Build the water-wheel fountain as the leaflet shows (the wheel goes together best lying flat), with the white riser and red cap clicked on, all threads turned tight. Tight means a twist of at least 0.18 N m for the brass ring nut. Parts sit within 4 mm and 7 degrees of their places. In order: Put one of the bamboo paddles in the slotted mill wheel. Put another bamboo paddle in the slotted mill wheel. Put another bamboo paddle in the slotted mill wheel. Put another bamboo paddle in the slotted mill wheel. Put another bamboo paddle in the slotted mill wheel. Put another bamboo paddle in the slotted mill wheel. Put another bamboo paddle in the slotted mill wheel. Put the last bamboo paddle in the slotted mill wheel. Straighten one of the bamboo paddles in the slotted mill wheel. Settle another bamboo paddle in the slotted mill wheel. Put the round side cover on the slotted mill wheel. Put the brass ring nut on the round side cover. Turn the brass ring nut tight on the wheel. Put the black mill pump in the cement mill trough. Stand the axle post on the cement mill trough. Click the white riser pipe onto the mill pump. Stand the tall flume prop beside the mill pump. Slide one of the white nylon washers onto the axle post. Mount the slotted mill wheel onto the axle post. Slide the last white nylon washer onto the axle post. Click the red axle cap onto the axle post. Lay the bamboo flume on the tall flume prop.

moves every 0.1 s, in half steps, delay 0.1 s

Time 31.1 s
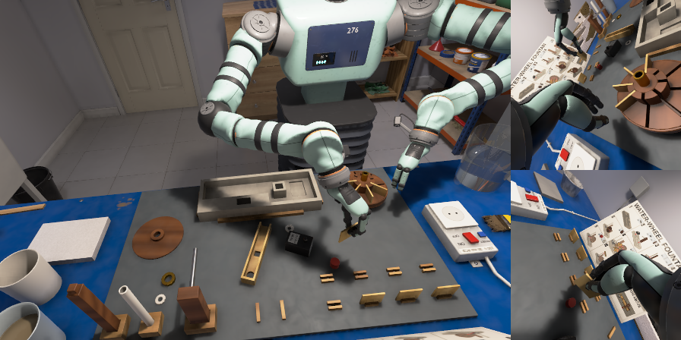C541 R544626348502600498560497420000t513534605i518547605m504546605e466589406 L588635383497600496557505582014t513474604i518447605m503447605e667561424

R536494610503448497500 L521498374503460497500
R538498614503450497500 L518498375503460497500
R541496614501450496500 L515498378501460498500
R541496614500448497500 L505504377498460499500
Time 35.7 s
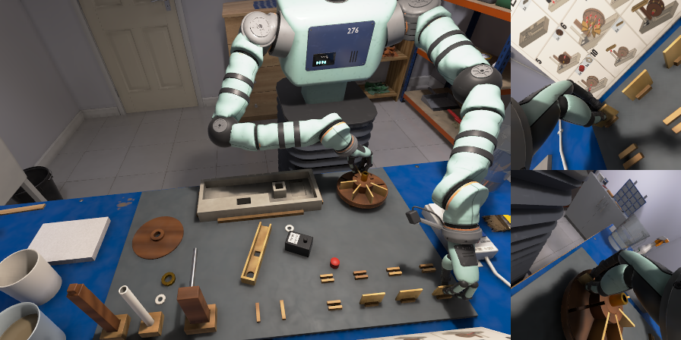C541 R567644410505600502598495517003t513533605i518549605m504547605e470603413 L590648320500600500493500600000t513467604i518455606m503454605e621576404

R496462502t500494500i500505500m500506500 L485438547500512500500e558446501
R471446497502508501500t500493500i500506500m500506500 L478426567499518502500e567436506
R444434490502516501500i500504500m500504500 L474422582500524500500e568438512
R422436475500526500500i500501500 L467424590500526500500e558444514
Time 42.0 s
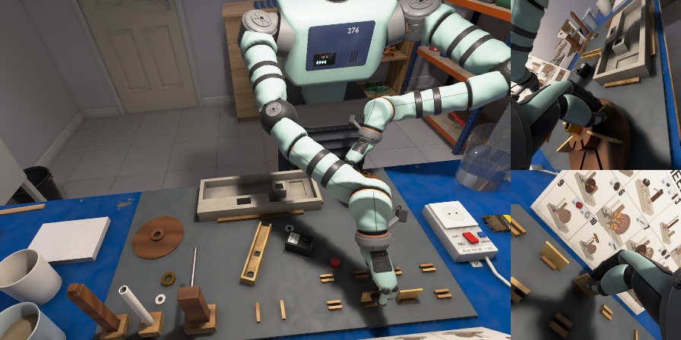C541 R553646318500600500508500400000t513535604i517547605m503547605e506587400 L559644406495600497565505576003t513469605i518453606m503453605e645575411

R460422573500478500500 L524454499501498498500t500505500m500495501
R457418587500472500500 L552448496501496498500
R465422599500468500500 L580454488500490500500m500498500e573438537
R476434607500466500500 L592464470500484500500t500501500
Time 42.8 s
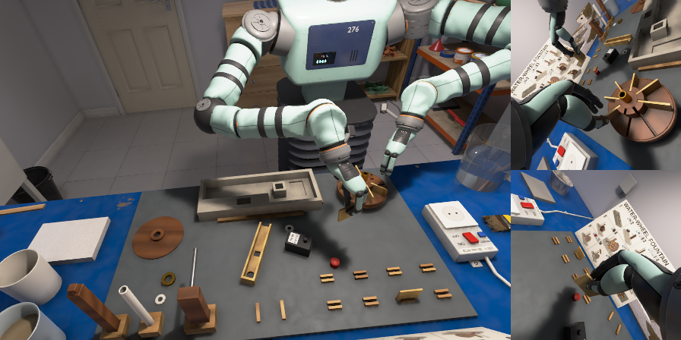C541 R544619357502600496547496412000t513535604i517547605m503547605e463587407 L581630392496600498552504585015t513474605i518446606m503447605e663556420

R531498626501470498500 L516496386501470498500
R535498627501470498500 L516496386500470497500
R539500626502470501500 L513498386500472497500
R544504619500470500500 L508502387500472497500e440506463
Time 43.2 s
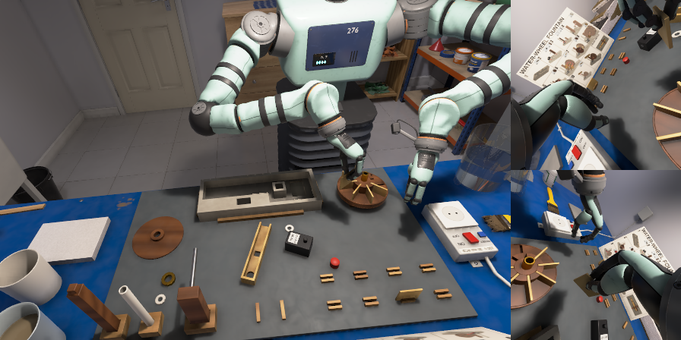C541 R551619384503600496565495424000t513535604i517547605m503547605e461590410 L585630366497600499532501595015t513474605i518446606m503446605e656554415

R566514599501474498500 L492510387498472499500e423514458
R590524574503480500500 L474516390498472499500
R594528546502484501500 L460526394500472497500
R582526526500490500500 L451530402497474497500
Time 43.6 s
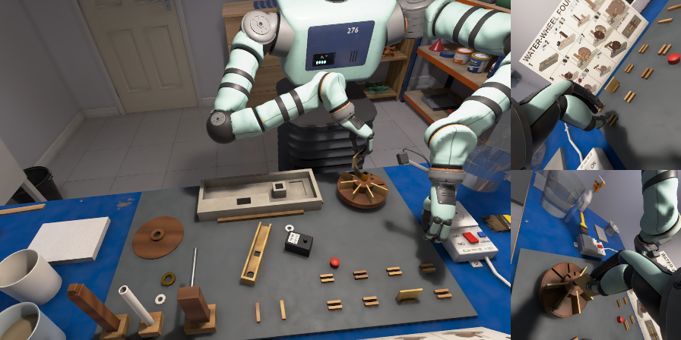C541 R565623405504600497578495438000t513535604i517547605m503547605e474597408 L584632341498600500511500599015t513475605i518446606m503446605e641556406

R550524515 L449532417497478497500
R519520508500498497500 L452532432497482497500
R503514505 L468532460497490497500
R499506502 L486532489
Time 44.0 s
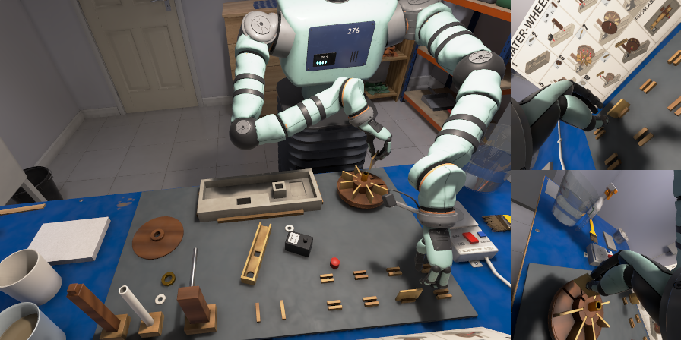C541 R577629409504600497581495442000t513535604i517547605m503547605e485602408 L574639321499600501494499600016t513475605i518446606m503446605e613569402

R502502501 L497520503497498500500
L501508506
R502500501
hold
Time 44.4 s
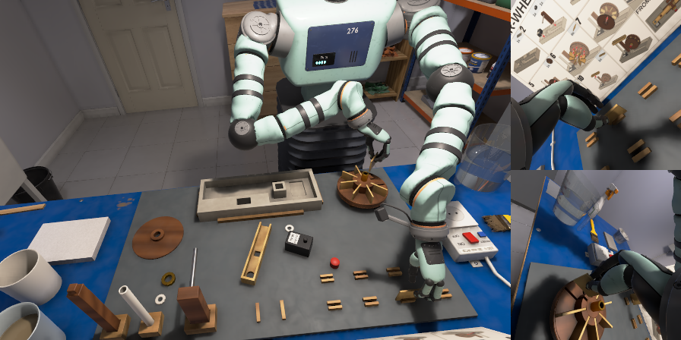C541 R577630409504600497581495442000t513535604i517547605m503547605e485603409 L573644319499600500492499600016t513475605i518446606m503446605e605575404

hold
hold
hold
hold
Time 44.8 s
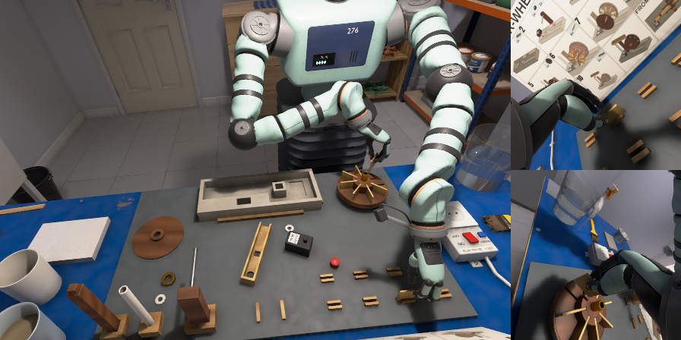C541 R577630409504600497581495442000t513535604i517547605m503547605e484603409 L572645319500600500492500600016t513475605i518446606m503446605e605575404

R502498501t500510497m500495498
R503498500 L503496505
hold
hold
R503504503499504504500 L502506504
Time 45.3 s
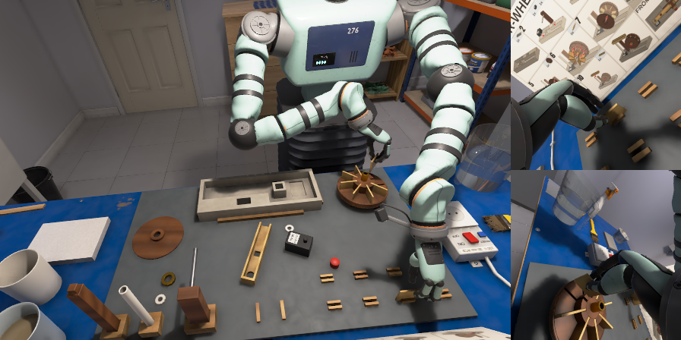C541 R577630408504600497581495442000t512534605i517547605m503546605e485603409 L573645319500600500492500600016t513475605i518446606m503446605e606575404

R503510503498506509500 L503516503498502499500
R502512501496504507500 L503520503
R502512501498504506500 L502518504500500500500
R500510503 L501510506
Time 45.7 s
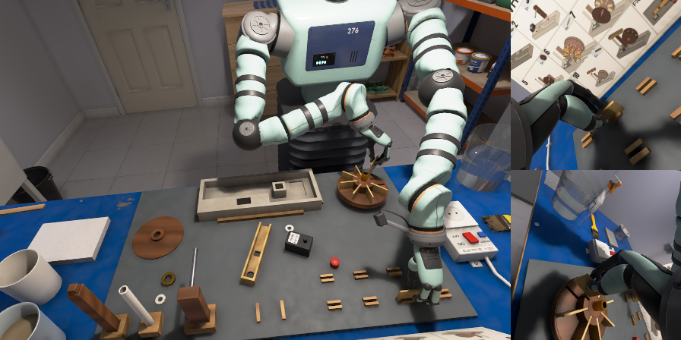C541 R577633408500600496579498439000t512534605i517547605m503546605e487604409 L573649319500600500493500600016t513475605i518446606m503446605e602578405

R499508502
hold
hold
hold
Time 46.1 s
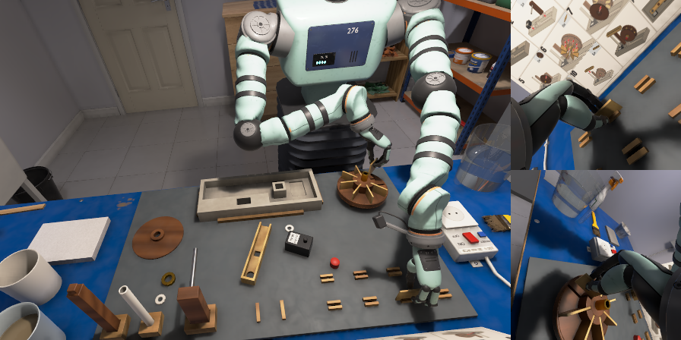C541 R577634408499600496579498439000t512534605i517546605m503546605e488604410 L573650319500600500493500600016t513475605i518446606m503446605e600580406

R499510502 Lt500494500i500507500m500505500
R497520500 L501494506500502500500
R495524496 Lt500494500i500507499m500505500
R494522495t500512495i500493498 Lt500494500i500508499m500505500
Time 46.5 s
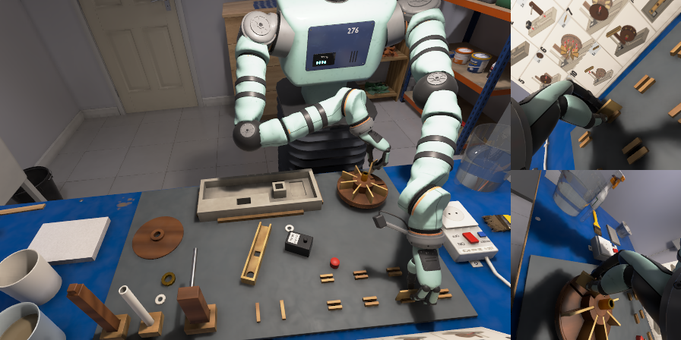C541 R577638408499600496579498439000t512534605i517546605m503546605e487605410 L573650319500600500494500600006t513470605i518452606m503451605e600580406

R495520496 L502496504t500494500m500505500
R498518499 Lt500499500i500501500m500505500
R499518502 Lt500495498i499503498m500501499
R500518503 L501498506500498500500t500490496i499506497m500501498
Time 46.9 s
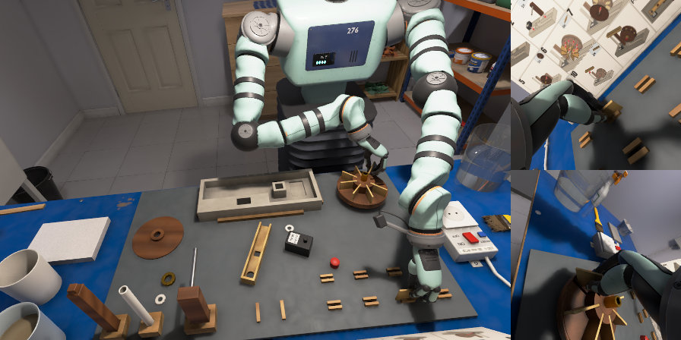C541 R576642407499600495579498439000t512534604i517546605m503546605e485607412 L573650319500600500494500600001t513469606i518455606m503455606e600580406

R500512503 Lt501485495i499508497m501502498
Lt501487495
Li499509497
hold
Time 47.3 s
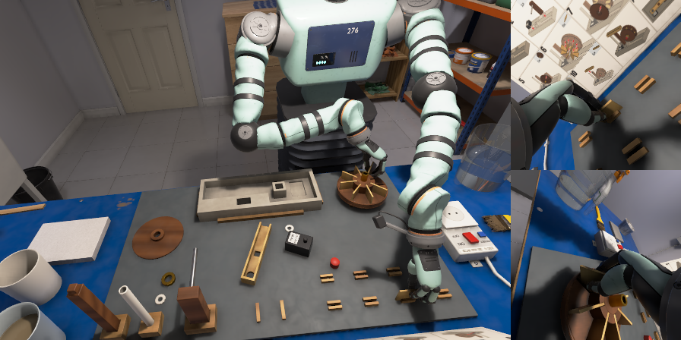C541 R576644407499600495579498439000t512534604i517546605m503546605e485608413 L573650319500600500493500600000t513466605i518455606m504454605e600580406

Rt501508497i500495498m501497499 Lm500504498
Rt500503499i500498499m500499499
Rt500499500i500501500m500501500
Rt500499500i500502500
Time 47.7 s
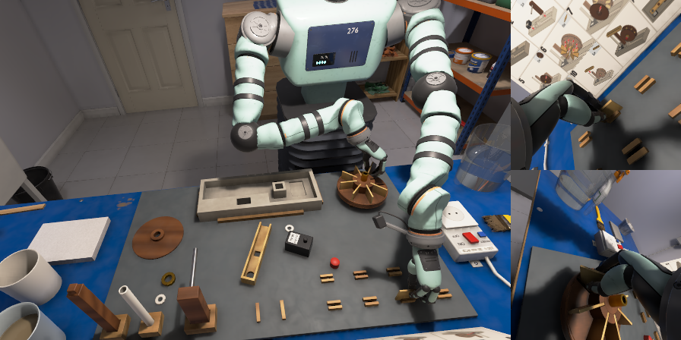C541 R576644407499600495579498439001t512533605i518547605m503546605e485608413 L573650319500600500493500600000t513467605i518455606m504454605e600580406

Rt500499500i500502500m500502500
Rt500498500i500502500m500503500
Rt500494500i500505500m500506500
Rt501493500i500505500
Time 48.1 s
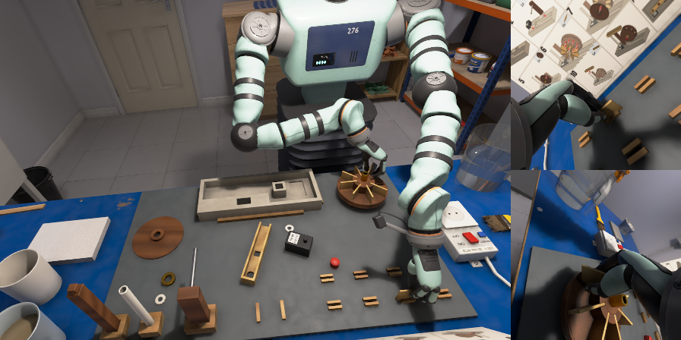C541 R576644407499600496579498439005t511531605i518549605m503549605e485608413 L573650319500600500493500600000t513467605i518455606m504454605e600580406

Rt501495500m500504500
hold
hold
hold
R502498501500502500500
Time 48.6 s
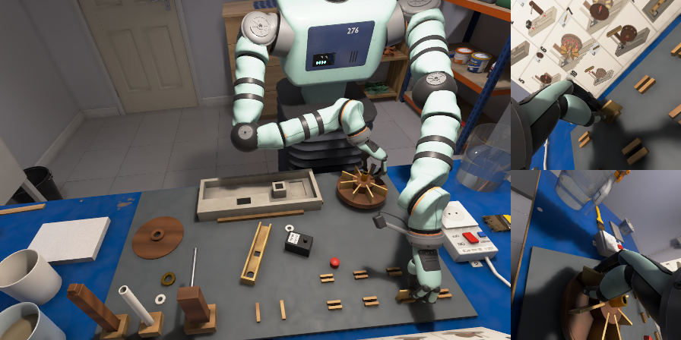C541 R576644407499600496579498439016t512525605i518554605m503554605e485608413 L573650319500600500493500600000t513467605i518455606m504454605e600580406

hold
R500496503500498500500
R499494502507498495500
R498494499513500490500
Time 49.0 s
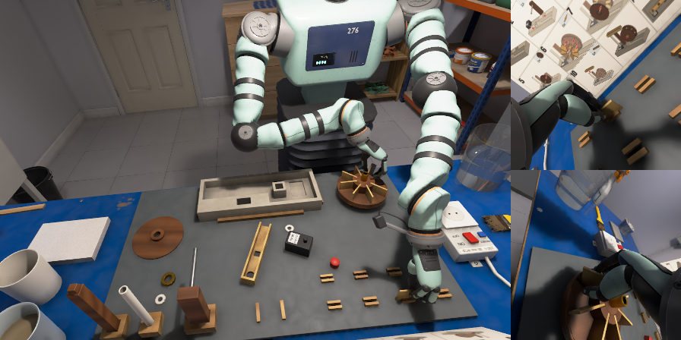C541 R576644407499600496579498439016t512525605i518554605m503554605e485608413 L573650319500600500493500600000t513467605i518455606m504454605e600580406

R498492499521502484500e473490498
R497490497525502479500e466488500
R497490497526502478500
R497492500528502479500
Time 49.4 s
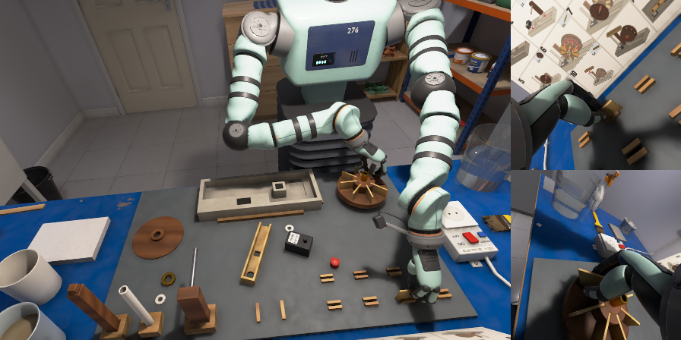C541 R576643407512598513578498438016t512525605i518554605m503554605e480606413 L573650319500600500493500600000t513467605i518455606m504454605e599580406

R498490499528502479500
R497490497528502476500
R497492497528500476500
R497492497528502479500 Lt502488496m500503499
